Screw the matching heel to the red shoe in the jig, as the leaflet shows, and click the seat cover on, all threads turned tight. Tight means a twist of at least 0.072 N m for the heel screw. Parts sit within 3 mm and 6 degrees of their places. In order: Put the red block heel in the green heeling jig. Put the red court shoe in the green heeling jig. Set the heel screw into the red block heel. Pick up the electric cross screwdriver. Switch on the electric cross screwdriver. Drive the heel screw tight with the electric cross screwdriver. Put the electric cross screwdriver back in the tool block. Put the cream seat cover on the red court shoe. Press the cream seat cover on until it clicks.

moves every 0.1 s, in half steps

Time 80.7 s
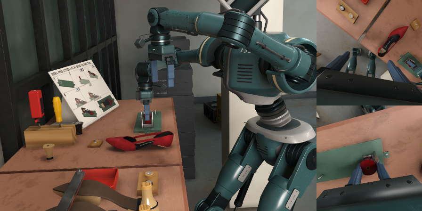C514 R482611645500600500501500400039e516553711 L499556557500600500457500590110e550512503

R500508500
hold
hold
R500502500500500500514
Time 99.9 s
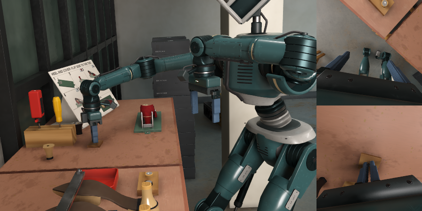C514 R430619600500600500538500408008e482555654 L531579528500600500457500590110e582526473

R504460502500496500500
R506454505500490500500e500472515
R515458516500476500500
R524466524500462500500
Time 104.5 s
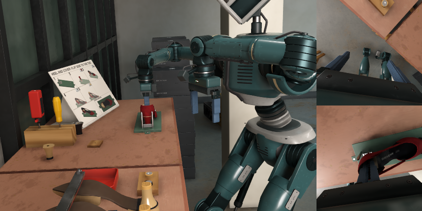C514 R482604646500600500500500600008e517547712 L531579527500600500457500590110e582526473

R500508500
R500506500
R500504500
R498504499
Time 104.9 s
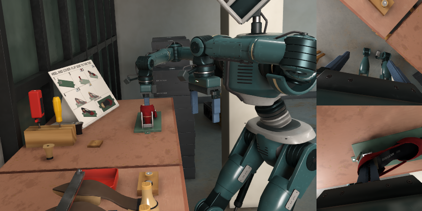C514 R482605646500600500500500600008e517547712 L531579528500600500457500590110e582526473

R498504499
R500504500
R500504500
R500504500
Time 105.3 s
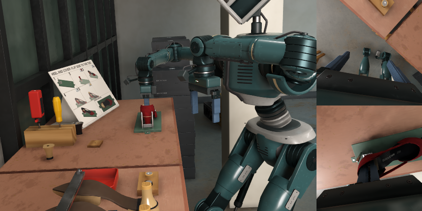C514 R482606646500600500500500600008e517547712 L531579528500600500457500590110e582526473

R500504500
R501504498
R500504500
R500500500
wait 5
R500496500
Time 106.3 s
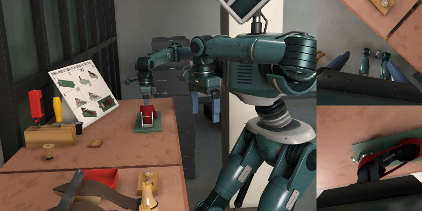C514 R482606646500600500500500600008e517547712 L531579528500600500457500590110e582526473

R500494500
R500494500
hold
hold
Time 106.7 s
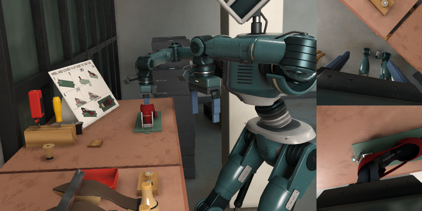C514 R482605646500600500500500600008e517547712 L531579528500600500457500590110e582526473

R500498500
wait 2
R500504500
R500506500500500500510
R500506500500500500505
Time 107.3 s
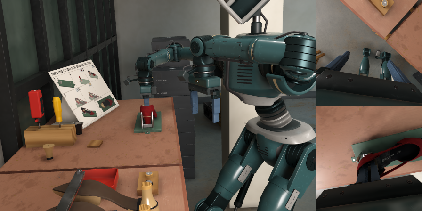C514 R482606646500600500500500600014e517547712 L531579527500600500457500590110e582526473

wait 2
R500500500
hold
R501500503
hold
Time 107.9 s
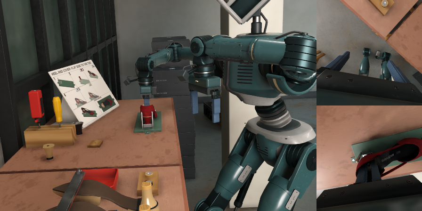C514 R482606646500600500500500600013e517547712 L531579527500600500457500590110e582526473

R499498502
R499492502
R501482503
R502464505
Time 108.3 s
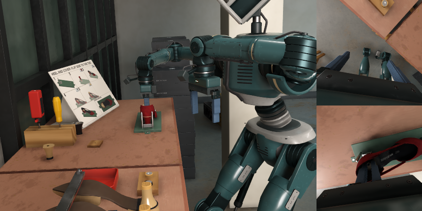C514 R482604646499600500500500600013e518547713 L531579527500600500457500590110e582526473

R500450509500500500540
R499438506500500500540
R499434502501500498540
R501446498501500498535
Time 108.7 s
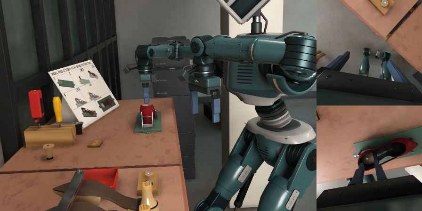C514 R482592647500600500500500600034e518545713 L531579528500600500457500590110e582526473

R501466498
R502484501
hold
hold
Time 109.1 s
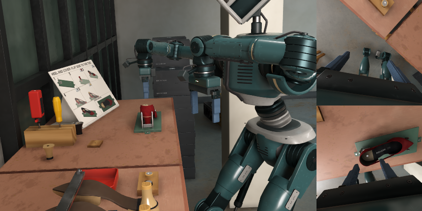C514 R482587647500600500500500600060e518545713 L531579528500600500457500590110e582526473

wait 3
R498498499 L500496500
R498488499e500486500 L500488500e500488500
R500474500e500472500 L500474500e500472500
R502462501e500462500 L500462500e500462500
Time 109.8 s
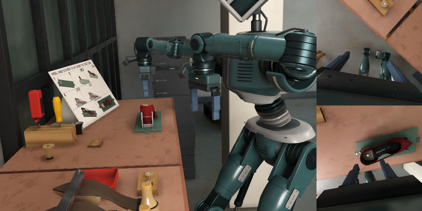C514 R482584647500600500500500600060e517542712 L531576527500600500457500590110e582523473

R502452501e498458499 L500452500e500456500
R500448500e498456499 L500448500e500454500
R500452500e498454499 L500450500e500454500
R500454500e500454500 L500454500e500454500
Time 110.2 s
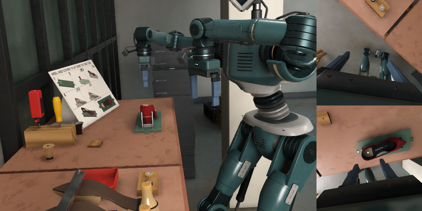C514 R482573647500600500500500600060e517533712 L531565528500600500457500590110e582514473

R500456500e500454500 L500458500e500456500
R500456500e500456500 L500456500e500456500
R500458500e500458500 L500458500e500458500
R500460500e500458500 L500458500e500458500
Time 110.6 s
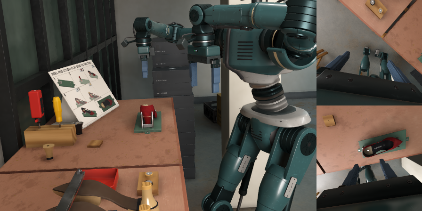C514 R482564647500600500500500600060e517523712 L531555528500600500457500590110e582504473

R500458500e500458500 L500458500e500458500
R500458500e500458500 L500460500e500458500
R500462500e500458500 L500462500e500460500
R500470500e502460501 L500468500e500462500
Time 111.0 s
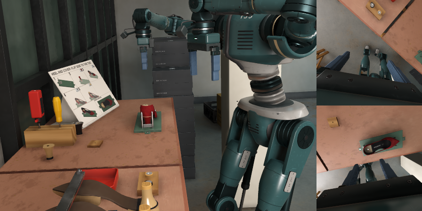C514 R482555647500600500500500600060e517514712 L531546528500600500457500590110e582495473

R500480500e502470501 L500480500e501474498
hold
L500500500
hold
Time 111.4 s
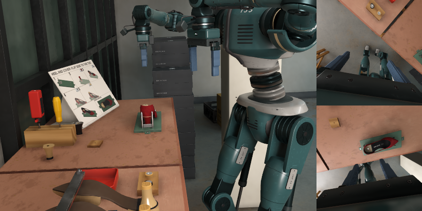C514 R482552647500600500500500600060e518510713 L531544528500600500457500590110e582492473

hold
hold
B500500497
B501500492
B502500485
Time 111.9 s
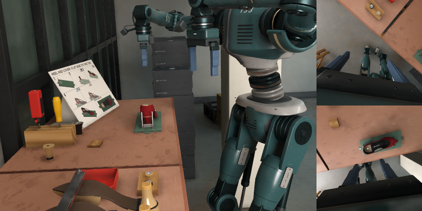C514 R483552648500600500501500600060e519510713 L530544528500600500458500591110e581492473

B502500478
B502500471
R500500500 B503500465
B504500459
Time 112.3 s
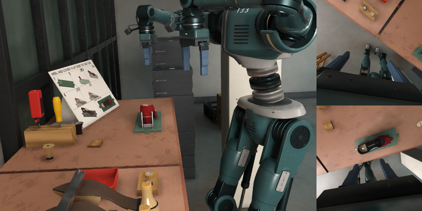C514 R486552657500600500510500600060e527510719 L524544533500600500465500594110e569492474

B505500453
B505500447
B505500442
B506500438
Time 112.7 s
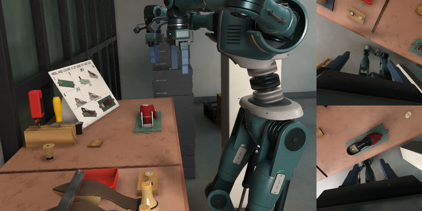C514 R494552673500600500525500597060e545510727 L512544544500600500480500598110e548492479

B506500433
B507500429
B507500425
B507499422
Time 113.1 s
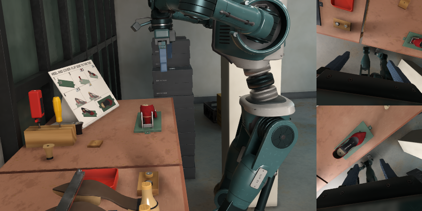C514 R509552691500600500545500589060e570510734 L499544562500600500502500600110e520492490

B507499420
B508500418
B508500417
B508500416
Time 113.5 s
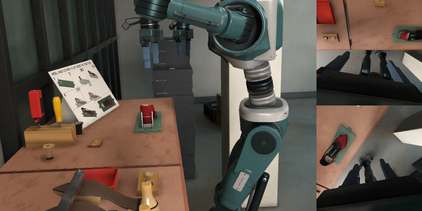C514 R531552708500600500566500575060e600510734 L490544586500600500526500597110e492492511

B508500415
B508500415
B508499417
B508499419
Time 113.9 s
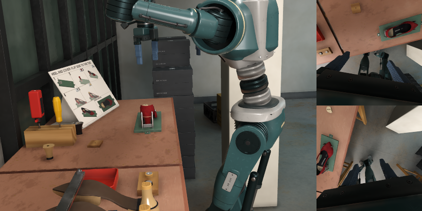C514 R557552720500600500583500556060e631510728 L486544612500600500550500587110e470492539

B508500420
B507500422
B507500426
B506499429
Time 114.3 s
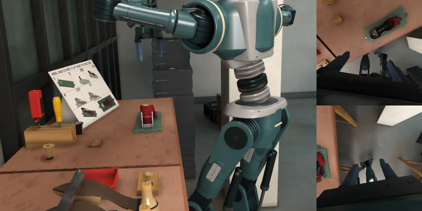C514 R580552724500600500593500538060e657510714 L488544633500600499567500574110e456492568

B506500433
B506500438
B506500443
B505500448
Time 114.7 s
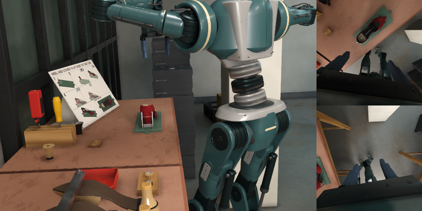C514 R604552723500600500599500517060e675510700 L495544654500600499581500558110e450492595

B504500453
B504500459
B503500466
B502500473
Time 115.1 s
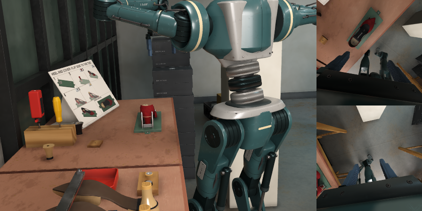C514 R617552721500600500600500505060e685510688 L501544665500600500588500548110e449492612

B502500479
B502500485
B501500492
hold
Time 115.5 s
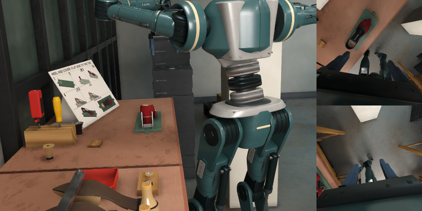C514 R624552719500600500600500499060e689510683 L504544670500600500590500543110e449492619

hold
L491500496500496500460
L482502492500488500500
L464504484500478500500
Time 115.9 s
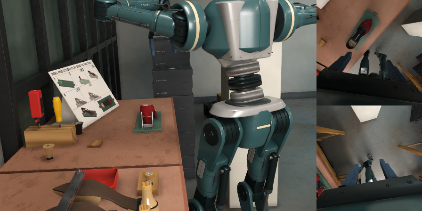C514 R623552719500600500600500499060e689510683 L502544669500600500588500547095e448492617

L448506474500468500500
L426508465500456500500
L409510459500446500500
L397512451500436500500
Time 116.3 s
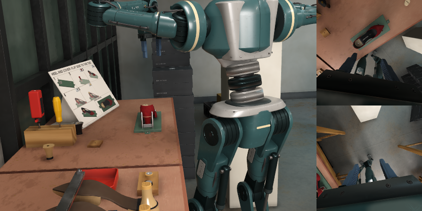C514 R623552719500600500600500499060e689510683 L487546662501600500570500572070e443497601

L390514448500432500500
L386514446500430500500
L385512448500430500500
L385512448500430500500
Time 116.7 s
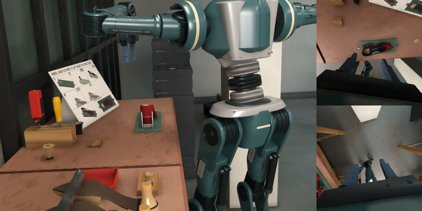C514 R623552719500600500600500499060e689510683 L462549651501600501524499597070e443505579

L385512448500432500500
L385512448499432502500
L385512448499430502500
L385512448499430502500
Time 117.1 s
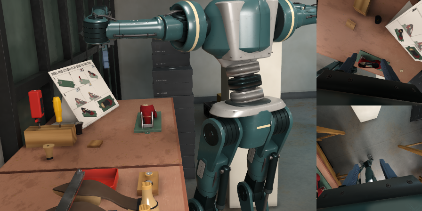C514 R623552719500600500600500499060e689510683 L437551639501600501472499596070e447510566

L383512447500430500500
L382512449502430501500
L382512449501430503500
L384512450499432502500
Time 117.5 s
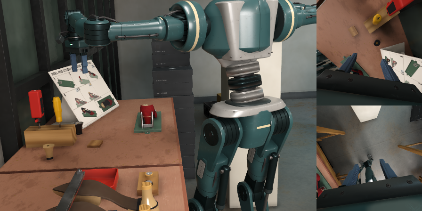C514 R623552719500600500600500499060e689510683 L412554628501600502427499568070e448511562

L384512450499432502500
L386512451501432503500
L392512453501434503500
Re500502500 L404510461501442503500e484482550
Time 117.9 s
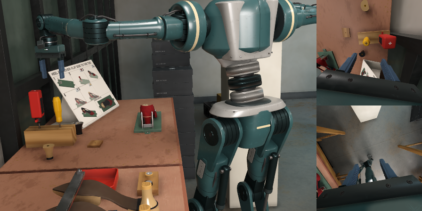C514 R623552719500600500600500499060e689510683 L388557616500600502403499524070e446510568

L419508470499454502500
L437504478500466504500
L458512486499476502500
L476518494499486502500
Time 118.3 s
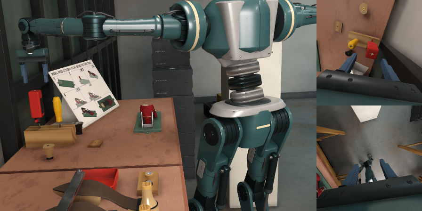C514 R623552719500600500600500499060e689510683 L374559610499600501400499496070e443507579

L490522502
L497514503
L499504502
hold
hold
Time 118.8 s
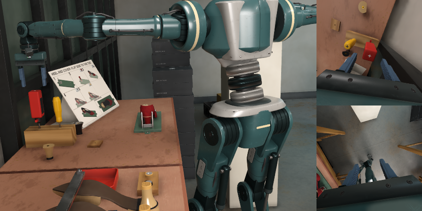C514 R623552719500600500600500499060e689510683 L373562610498600501400498494070e443508580

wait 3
L499500502
hold
L501500503
hold
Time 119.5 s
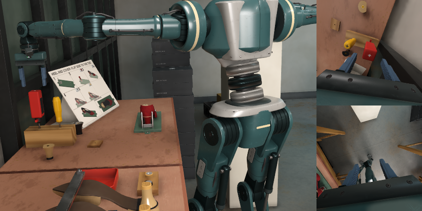C514 R623552719500600500600500499060e689510683 L373562610498600501400498494070e443508580

hold
L498508499500502500500
L499518497500506500500
L499532497500508500500
